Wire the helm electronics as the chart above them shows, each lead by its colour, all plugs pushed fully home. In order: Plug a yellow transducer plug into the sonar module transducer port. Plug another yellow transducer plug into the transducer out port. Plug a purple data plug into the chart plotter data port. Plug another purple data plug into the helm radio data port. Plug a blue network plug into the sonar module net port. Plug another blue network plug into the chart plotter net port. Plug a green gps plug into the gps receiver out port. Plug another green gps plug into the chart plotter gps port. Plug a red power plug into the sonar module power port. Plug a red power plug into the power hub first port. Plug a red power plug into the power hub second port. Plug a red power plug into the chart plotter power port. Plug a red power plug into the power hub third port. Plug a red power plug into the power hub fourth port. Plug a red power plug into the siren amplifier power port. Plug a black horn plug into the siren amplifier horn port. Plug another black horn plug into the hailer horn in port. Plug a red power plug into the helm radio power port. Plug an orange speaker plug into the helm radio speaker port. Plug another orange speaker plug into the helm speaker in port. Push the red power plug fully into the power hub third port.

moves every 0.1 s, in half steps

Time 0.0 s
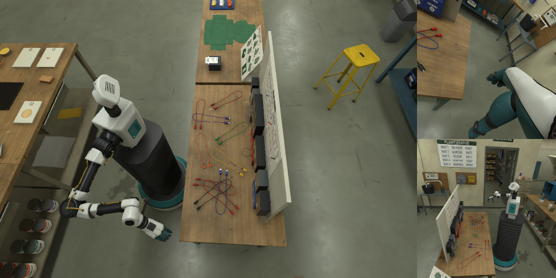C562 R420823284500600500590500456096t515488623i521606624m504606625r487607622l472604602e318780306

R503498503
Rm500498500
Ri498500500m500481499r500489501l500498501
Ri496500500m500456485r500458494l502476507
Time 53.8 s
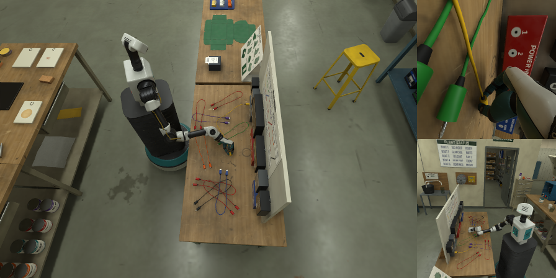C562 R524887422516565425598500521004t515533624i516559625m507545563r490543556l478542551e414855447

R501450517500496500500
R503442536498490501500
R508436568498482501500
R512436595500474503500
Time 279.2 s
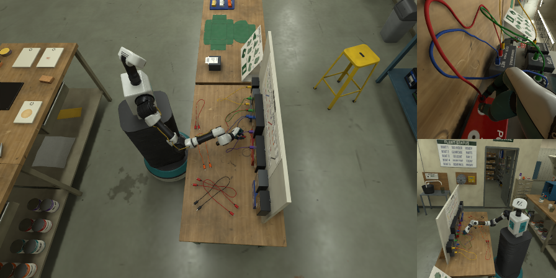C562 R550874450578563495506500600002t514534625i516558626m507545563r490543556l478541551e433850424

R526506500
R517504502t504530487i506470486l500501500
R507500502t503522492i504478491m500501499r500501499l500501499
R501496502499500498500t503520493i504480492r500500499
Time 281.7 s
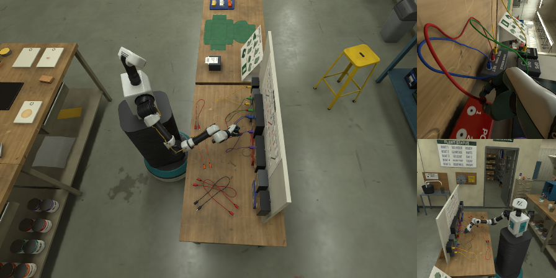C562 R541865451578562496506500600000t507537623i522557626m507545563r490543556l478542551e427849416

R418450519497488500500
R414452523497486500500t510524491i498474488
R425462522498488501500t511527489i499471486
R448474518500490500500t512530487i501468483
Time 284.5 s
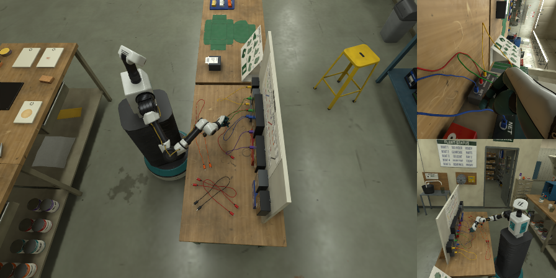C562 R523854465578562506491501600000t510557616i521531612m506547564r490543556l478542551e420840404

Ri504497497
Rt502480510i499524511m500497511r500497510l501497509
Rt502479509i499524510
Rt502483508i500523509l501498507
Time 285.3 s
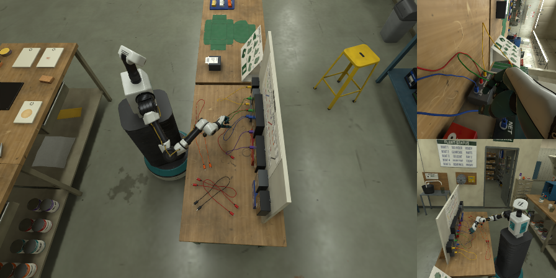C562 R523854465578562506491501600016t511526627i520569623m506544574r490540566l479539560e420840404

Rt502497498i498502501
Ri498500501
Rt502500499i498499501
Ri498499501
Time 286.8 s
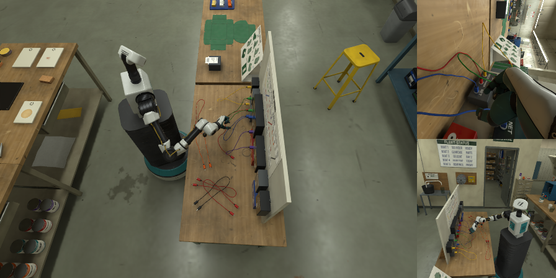C562 R523854465578562506491501600019t515523624i515570626m506544574r490540566l479539560e420840404

R497482503
R498470504
R493458516
R488454533
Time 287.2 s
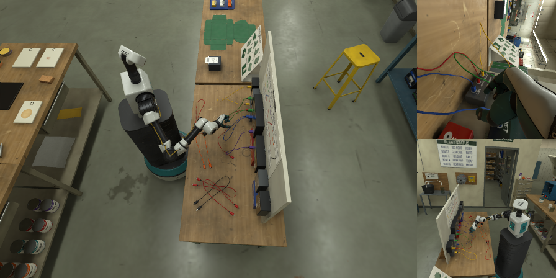C562 R523850465578562506491501600019t515523624i515570626m506544574r490540566l479539560e421838403

R478452556498502501500
R472458574
R472466571
R479476553500502500500
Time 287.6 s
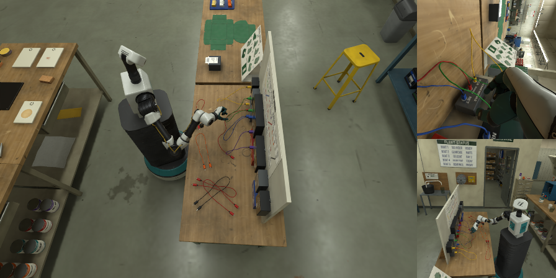C562 R518842476578563505492502600019t515523624i515570626m506544574r490540566l479539560e426850419

R486486527
hold
hold
hold
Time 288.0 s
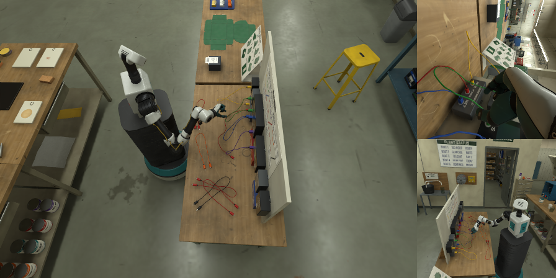C562 R516840481578563505493502600019t515523624i515570626m506544574r490540566l479539560e426853425

hold
R498496504 B499498499
B495492498
R498496501 B491483496
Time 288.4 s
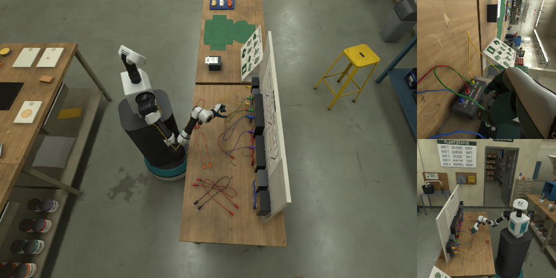C562 R516840480578563504493502600019t515523624i515570626m506544574r490540566l479539560e426853423

B486474493
B483467491
B482465491
B484468492
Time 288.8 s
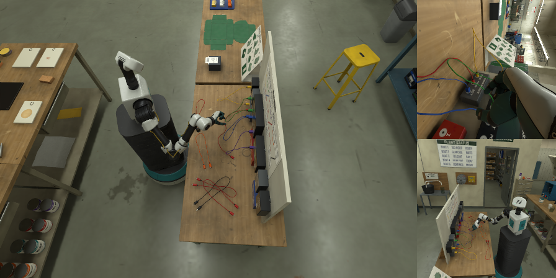C562 R514840465578563503495502600019t515523624i515570626m506544574r490540566l479539560e422852408

B487475494
B491483496
hold
hold
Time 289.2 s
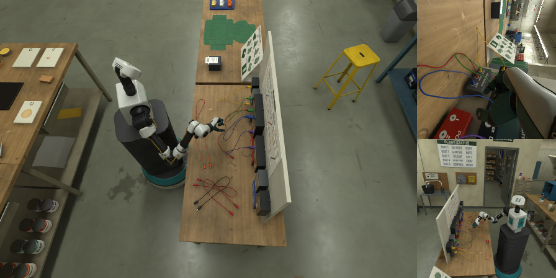C562 R511840452578563502496502600019t515523624i515570626m506544574r490540566l479539560e420853401

hold
hold
hold
hold
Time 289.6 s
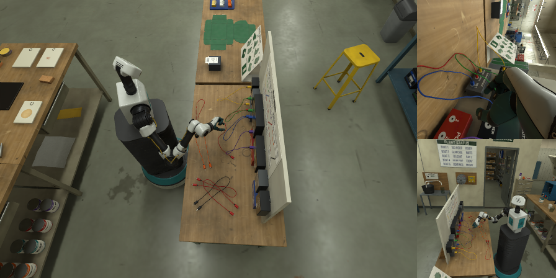C562 R511840453578563502496502600019t515523624i515570626m506544574r490540566l479539560e419853400

hold
hold
hold
hold
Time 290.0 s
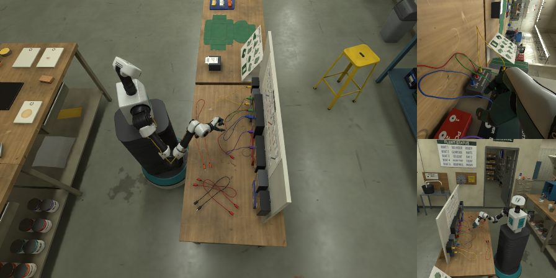C562 R511840453578563502496502600019t515523624i515570626m506544574r490540566l479539560e419853400

R499500498500502500500
R502516473502516509500
R506534444504530517500
R509550418506542523500
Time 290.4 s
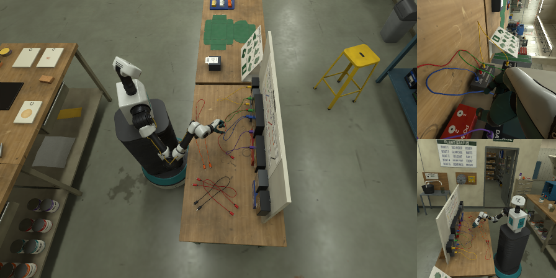C562 R512842449575566497503501600019t515523624i515570626m506544574r490540566l479539560e418851396

R510556407508548522500
R510560400509552524500
R510558400509552524500
R510558400508552522500
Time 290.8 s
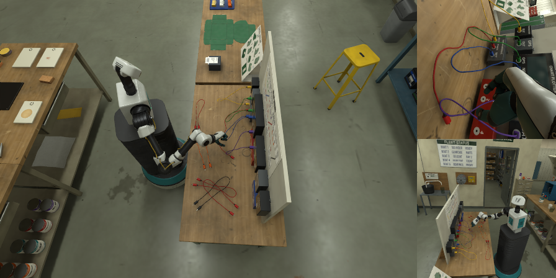C562 R514856426556579477539498592019t515523624i515570626m506544574r490540566l479539560e412845384

R507554407508550519500
R505542427507540515500
R503528449505526509500
R500514474504514505500
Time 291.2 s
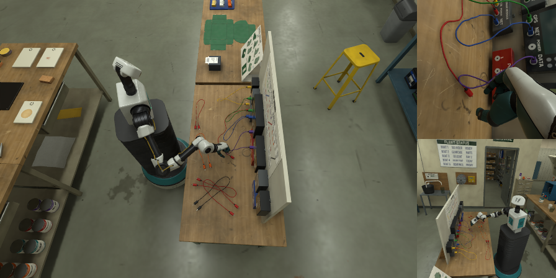C562 R514866410539586468563500578019t515523624i515570626m506544574r490540566l479539560e409840378

hold
hold
hold
hold
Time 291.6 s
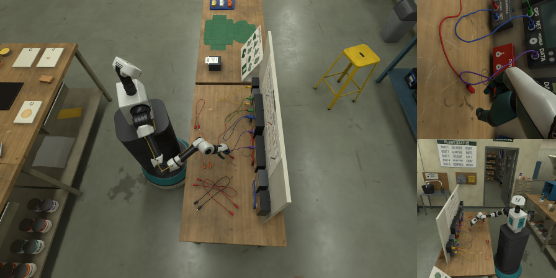C562 R514867409538587468565500576019t515523624i515570626m506544574r490540566l479539560e409840377

R500518503487498487500t500505500i500494500
R501540502477498475500
R503558503471498467500t500505500
R508556507471496467500t500504499i500495498
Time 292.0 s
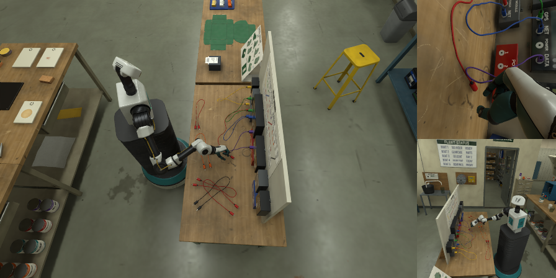C562 R515873409550576459564500577012t515527624i515565626m506544574r490540566l479539560e403850386

R514544517477496475500t500502500i500499500
R523528528485498484500
R530512537
R533508541497500497500
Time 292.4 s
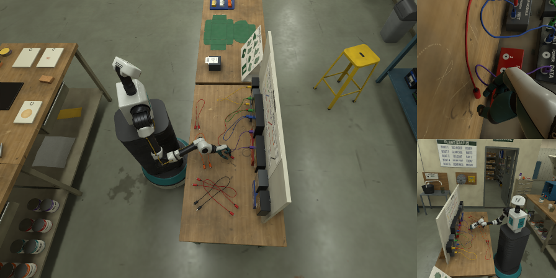C562 R521880414559564451563501578009t515529624i515564626m506544574r490540566l479539560e401860402

R525510534
R515516522
R505522509
R500522503
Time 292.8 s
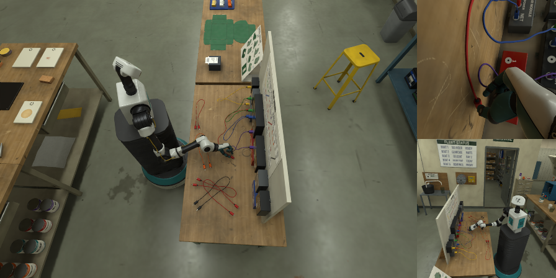C562 R524883418559564451563501578009t515529624i515564626m506544574r490540566l479539560e404863410

R497520503
R498512501
R498504501
Ri500500499
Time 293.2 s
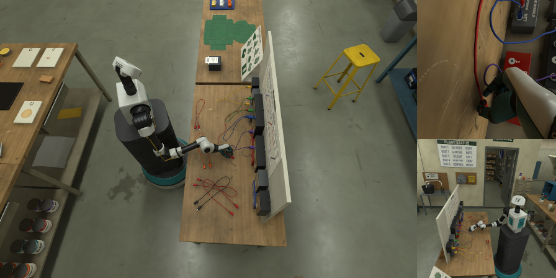C562 R524887418559564451563501578009t515529624i515564626m506544574r490540566l479539560e404863411

hold
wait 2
Rt500505500i500497501
hold
Rt500505500i500496500
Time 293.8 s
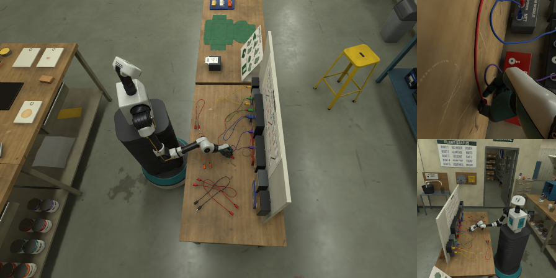C562 R524887418559564451563501578004t515533625i515561626m506544575r490540566l479539560e404863411

Rt500505500i501493500
Rt500505500i501494500
Rt500505500i501494500
Rt500505500i501493499
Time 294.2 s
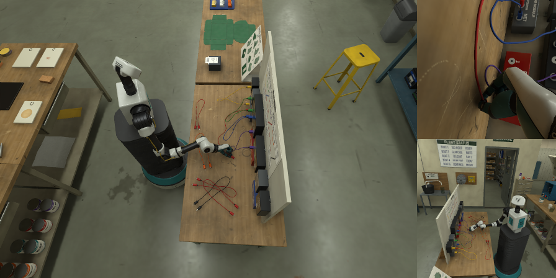C562 R524887418559564451563501578000t515537625i516557627m506544575r490540566l479539560e404863411

Rt501514495i503484494m500500498r500500499l500500499
Rt503527488i505471487m500500497r500500497l500500497
Rt503525489i505473488m500500497l501500497
Rt502526489i504472487m500500497r500500497
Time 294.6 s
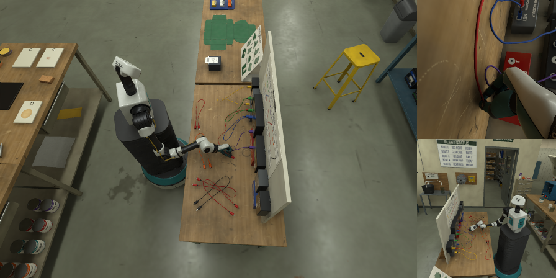C562 R524887418559564451563501578000t515539625i516555626m506544572r490540564l479539557e404863411

Rt502518493i503479492m500500497r500500497l501501498
Rm500500497l501500498
Rt502521492i503478491m500500497r500500497l500500498
Rt503524490i503474488m500500497r500500497l500500498
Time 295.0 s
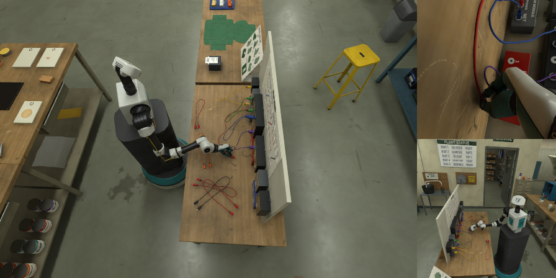C562 R524886418560564451563501578000t513539624i518554626m506544568r490540560l479540555e404863411

Rt504528488i503471486m500500497l500500498
Rt506531486i505468483m500500497r500501497l500501498
R497494503t506524490i505474488m500500497l500501498
R490488503t506521492i504477490m500500497l500501498
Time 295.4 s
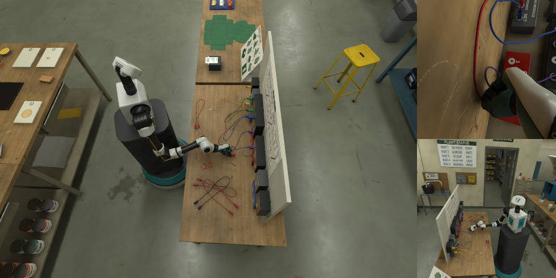C562 R523887418559564451563501578000t510542624i517551625m506544564r490541557l479541552e404863411

R478482505500502500500t507523490i504476488m500501498r499501499
R462480507500506500500t506518493i503482492r499501499l500501499
R449486510500508500500t506516494i503483493
R440494512500508500500r500501499
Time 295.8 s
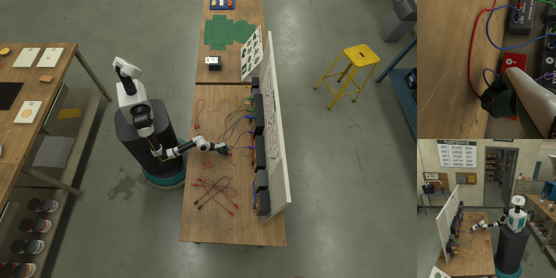C562 R516884419557564449566501575000t511541624i518551626m506545562r490542556l478542551e398864411

R438498512500508500500r500502499
R436500513500510500500
R442500511500510500500
R452506510
